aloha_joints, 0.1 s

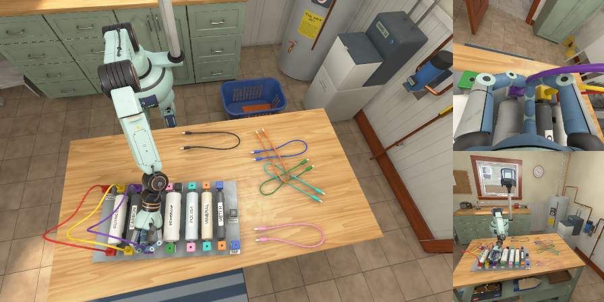R joints -8 60 67 -114 28 -140, 822 13 95, 83 -31 -47, -35 -94 0, 0, tips 0 -10 132, 6 1 132, -2 4 132. Torso joints 304. Base. Camera 884 261 937, -42 12 -90, 18 98 4
[-0.144, 1.052, 1.170, -1.988, 0.493, -2.437, 0.00, 0.000, -0.010, 0.132, 0.006, 0.001, 0.132, -0.002, 0.004, 0.132, 0.304, 0.000, 0.000, 0.000]

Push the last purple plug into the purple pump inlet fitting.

[-0.149, 1.048, 1.171, -1.982, 0.496, -2.444, 0.00, 0.000, -0.013, 0.132, 0.009, 0.005, 0.130, -0.009, 0.005, 0.130, 0.304, 0.000, 0.000, 0.000]
